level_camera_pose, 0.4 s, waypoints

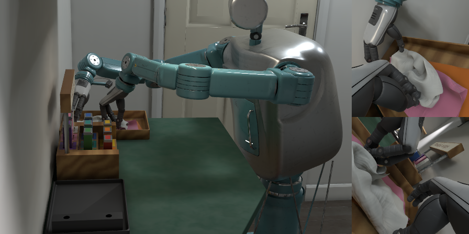R -315 583 1660, -22 92 -33, 2 -33 -94, 62, tips 15 8 125, 21 85 125, 4 85 125. L -174 587 1625, 18 98 -4, 95 -18 -24, 0, tips 12 -41 124, 22 -47 124, 6 -51 126. Base. Camera 1416, 1 32 95, 100 -4 0
R421646665478592467502467406062t500500500i500500500m500500500 L456647656518598496595482476000t500500500i500500500m500500500 B500500500

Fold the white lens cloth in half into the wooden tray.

R421646665478592467502467406063t501500500 L457647656514599497596486476025t503514500i500480502m498485499
